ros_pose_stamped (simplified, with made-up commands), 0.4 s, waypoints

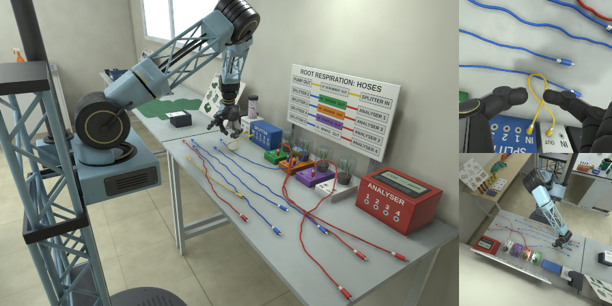R 680 356 95, 7 9 -99, -26 96 7, 22, tips 0 -24 158, 30 125 157, 0 22 160, -30 125 157. Base. Camera -23 -839 659, 46 78 -43, 86 -51 0
pose: {position: {x: 0.6800, y: 0.3564, z: 0.0953}, orientation: {x: -0.128, y: 0.990, z: 0.040, w: 0.039}}
gripper: {position: 0.0221}
thumb: {thumb_x: 0.0000, thumb_y: -0.0237, thumb_z: 0.1577}
index: {index_x: 0.0303, index_y: 0.1247, index_z: 0.1568}
middle: {middle_x: 0.0000, middle_y: 0.0217, middle_z: 0.1600}
ring: {ring_x: -0.0303, ring_y: 0.1247, ring_z: 0.1570}
base: {forward: 0.0000, left: 0.0000, turn_left: 0.000}

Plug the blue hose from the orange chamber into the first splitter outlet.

pose: {position: {x: 0.6917, y: 0.4254, z: 0.0825}, orientation: {x: -0.379, y: 0.924, z: 0.039, w: 0.028}}
thumb: {thumb_x: 0.0000, thumb_y: -0.0240, thumb_z: 0.1578}
index: {index_x: 0.0303, index_y: 0.1246, index_z: 0.1568}
middle: {middle_x: 0.0000, middle_y: 0.0218, middle_z: 0.1599}
ring: {ring_x: -0.0303, ring_y: 0.1248, ring_z: 0.1568}
